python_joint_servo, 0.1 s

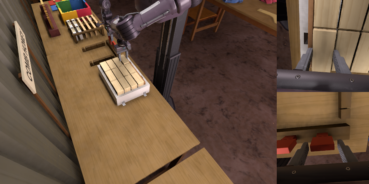R joints 54 95 -126 106 -19 -13 -82, 149 -469 96, 0 0 -100, -11 -99 0, 64. L joints 64 -17 -118 82 -67 -22 94, 223 -132 130, 0 0 -100, 99 -11 0, 45. Torso joints 931. Base. Camera 683 703 908, -37 -51 -78, -82 58 1
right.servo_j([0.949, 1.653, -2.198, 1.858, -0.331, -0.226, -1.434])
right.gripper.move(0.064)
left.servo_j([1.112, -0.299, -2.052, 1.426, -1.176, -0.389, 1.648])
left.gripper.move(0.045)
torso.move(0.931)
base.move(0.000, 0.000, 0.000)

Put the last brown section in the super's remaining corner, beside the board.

right.servo_j([0.950, 1.653, -2.196, 1.858, -0.335, -0.225, -1.432])
right.gripper.move(0.024)
left.servo_j([1.112, -0.301, -2.051, 1.424, -1.178, -0.387, 1.648])
left.gripper.move(0.057)
